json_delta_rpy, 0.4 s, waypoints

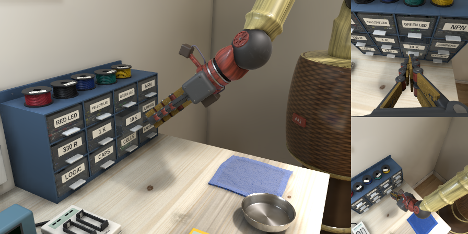R 671 67 127, 62 -45 -64, -58 -81 1, 0. Camera 824 762 404, -26 -89 -36, -96 28 1

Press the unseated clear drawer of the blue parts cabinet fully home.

{"arm": {"position": {"x": 22.9, "y": -22.7, "z": -15.6}, "rotation": {"roll": 0.0, "pitch": -0.2, "yaw": 0.1}}}
